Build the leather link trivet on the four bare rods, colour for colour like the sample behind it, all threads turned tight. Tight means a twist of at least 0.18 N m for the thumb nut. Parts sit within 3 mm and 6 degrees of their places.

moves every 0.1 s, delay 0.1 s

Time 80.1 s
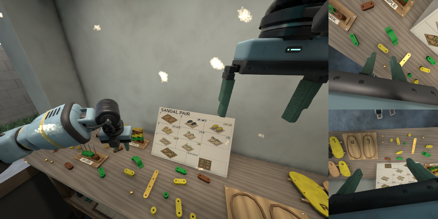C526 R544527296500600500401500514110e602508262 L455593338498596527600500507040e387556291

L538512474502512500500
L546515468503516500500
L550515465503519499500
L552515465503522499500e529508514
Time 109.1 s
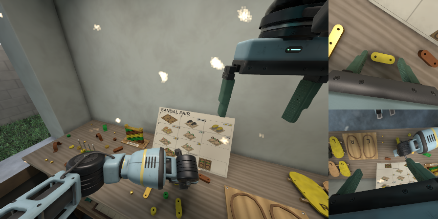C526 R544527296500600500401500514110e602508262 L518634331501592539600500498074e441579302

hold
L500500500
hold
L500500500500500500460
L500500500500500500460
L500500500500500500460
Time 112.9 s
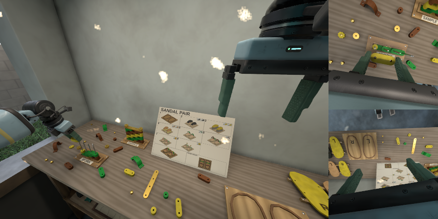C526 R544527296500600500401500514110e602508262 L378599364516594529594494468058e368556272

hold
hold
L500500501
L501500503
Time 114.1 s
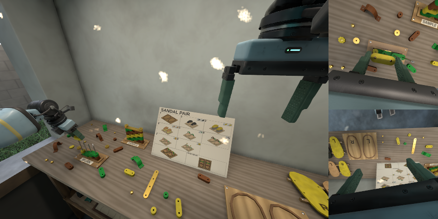C526 R544527296500600500401500514110e602508262 L379600369517594530594493467058e371557276

L501503503
L500503501
L500504500
L500504500
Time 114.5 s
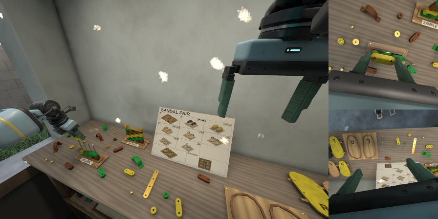C526 R544527296500600500401500514110e602508262 L379601370517594530594494467058e372558277

L500504500
L500504500
L500504501
L499504502
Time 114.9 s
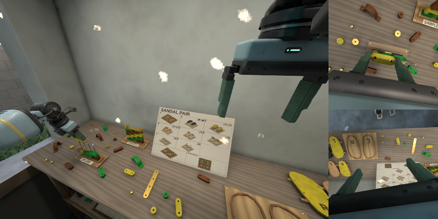C526 R544527296500600500401500514110e602508262 L379603370517594530594493467058e372558277

L499504502
L499504501
L499504501
L499504500501500500500
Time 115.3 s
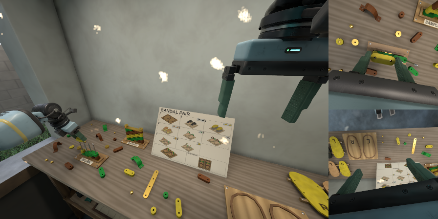C526 R544527296500600500401500514110e602508262 L379604370517594530594493467058e372559277

L500505499502500501500
L500505499503500501500
L500505499504500501500
L500505498504499502500
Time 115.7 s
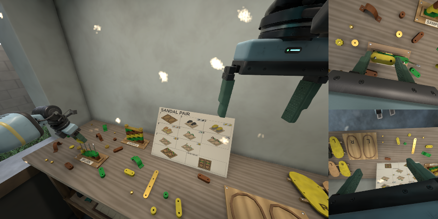C526 R544527296500600500401500514110e602508262 L379607370516593534594496467058e370560274

L500505498504500502500
hold
L501501500501500500500
hold
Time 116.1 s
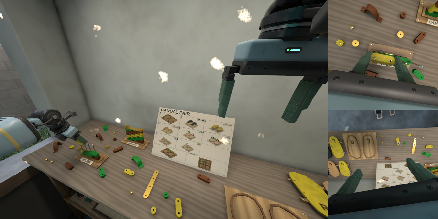C526 R544527296500600500401500514110e602508262 L379608370514592537594499467058e369560272

hold
L500508500
L500516500
L500523500
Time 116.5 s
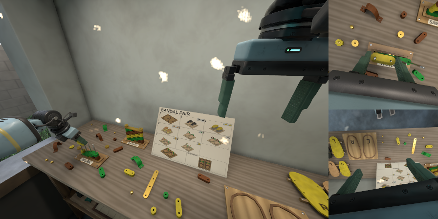C526 R544527296500600500401500514110e602508262 L379611370514592537594499467058e369561272

L500525500501500500500
L500524500
L500520500
L500514500
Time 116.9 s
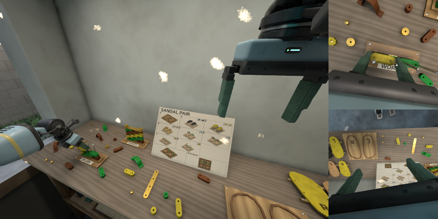C526 R544527296500600500401500514110e602508262 L379621370514592538594500467058e369565272

L500509500
hold
L500501499
hold
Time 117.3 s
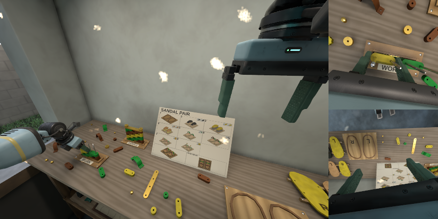C526 R544527296500600500401500514110e602508262 L379624370514592538594500467058e369565272

hold
L500500500500500500510
L500500500500500500508
hold
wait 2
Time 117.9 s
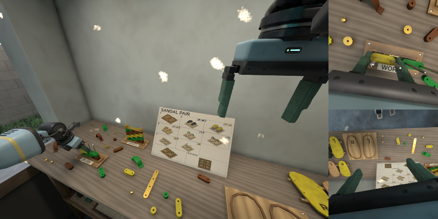C526 R544527296500600500401500514110e602508262 L379624369514591538594500467058e369565272

hold
L500499499
L498492496
L497484489
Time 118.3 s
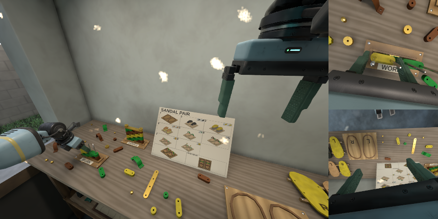C526 R544527296500600499401500514110e602508262 L379623369514592538594500467066e368565271

L500480475
L506482463
L527489464
L549496470
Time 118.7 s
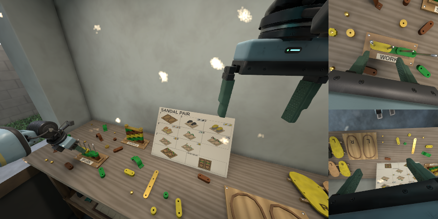C526 R544527296500600499401500514110e602508262 L381615358513591539595500467066e361560259

L560500474499500500500
L560501475
L561500475
L560499476e507502513
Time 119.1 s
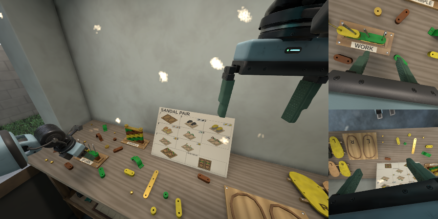C526 R544527296500600499401500514110e602508262 L406615347513592538595500467066e361561259

L560499476
L560499476499500500500
L561500476
L560499476
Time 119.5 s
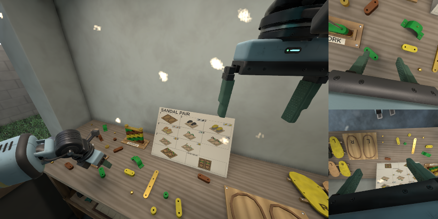C526 R544527296500600499401500514110e602508262 L433615337513592537595500467066e367564269

L560499476e529511534
L560499476e534510536
L560499476500501501500e541512537
L560499476e546512536
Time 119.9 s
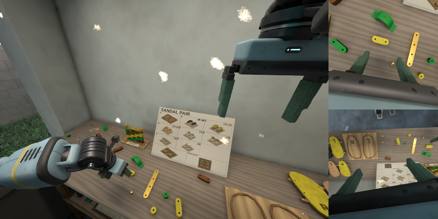C526 R544527296500600499401501514110e602508262 L456614328513592537595500467066e376567280

L559500477e551512534
L559500477e555511531
L555502479e555511524
L549506482e551510517
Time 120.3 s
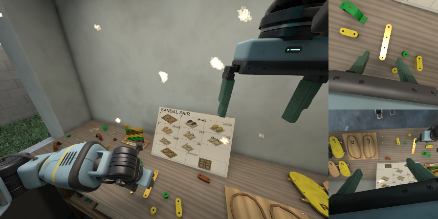C526 R544527296500600499401501514110e602508262 L485614316513592537594500467066e404573297

L537513488
L527518494
L516518499
L508515501
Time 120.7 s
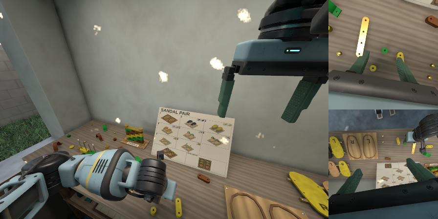C526 R544527296500600499401500514110e602508262 L500620312513592536594500467066e417579300

L502509501
hold
hold
L500500500
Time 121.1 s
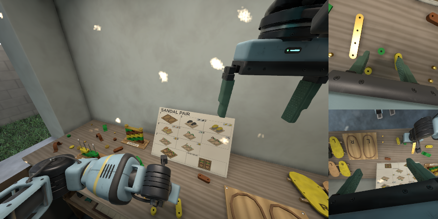C526 R544527296500600500401500514110e602508262 L501623313513592537594500467066e417580300

L500501500500500500474
L499506502
L499512505
L499516506
L499517506
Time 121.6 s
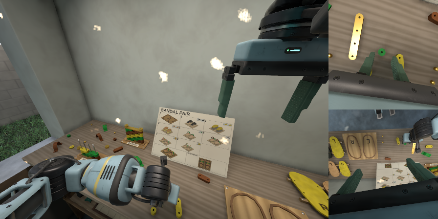C526 R544527296500600500401500514110e602508262 L501627314513592537594500467040e417582299

L500516507
L501514506
L502511504
L502508503
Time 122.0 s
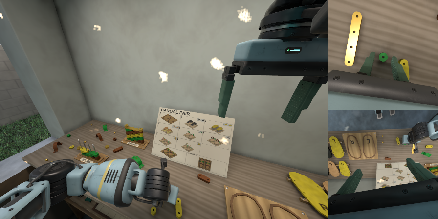C526 R544527296500600500401500514110e602508262 L501633317513592537594500467040e417584298

hold
hold
hold
L500500500500500500460
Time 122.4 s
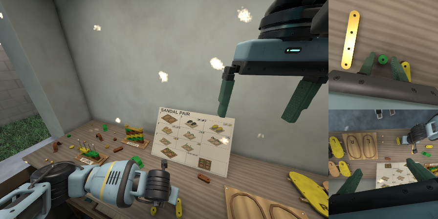C526 R544527296500600500401500514110e602508262 L502635317513592537594500467040e417585298

hold
hold
hold
hold
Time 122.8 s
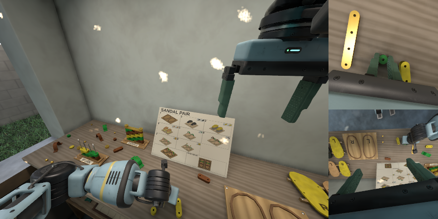C526 R544527296500600500401500514110e602508262 L502635317513592537594500467020e417585298

hold
L500494500
L500484500
L495472502e495484506
L486463506e486478506
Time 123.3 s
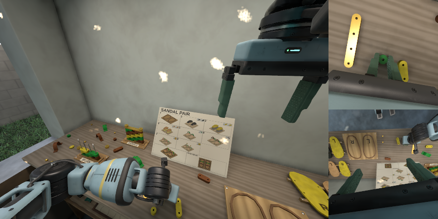C526 R544527296500600500401500514110e602508262 L501628317513592537594500467020e416581299

L471465512499499500500e472478500
L455474518e456481491
L445481522498500499500e446482483
L442484523e446483478
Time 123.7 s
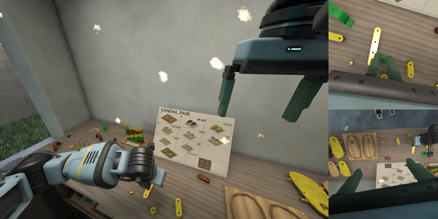C526 R544527296500600500401500514110e602508262 L483616324513593535595499467020e399572295

L442484524498500499500e451483475
L442484524e456484473
L443484524499500500500e461484472
L443484523498500500500
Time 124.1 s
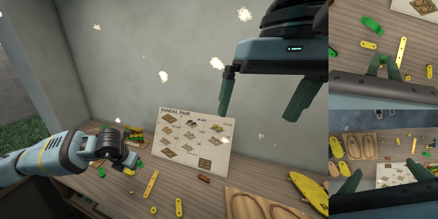C526 R544526296500600500401500514110e602508262 L458609334514593534594497467020e380565284

L441484524
L442485524499500499500
L442484524499500499500
L443484523
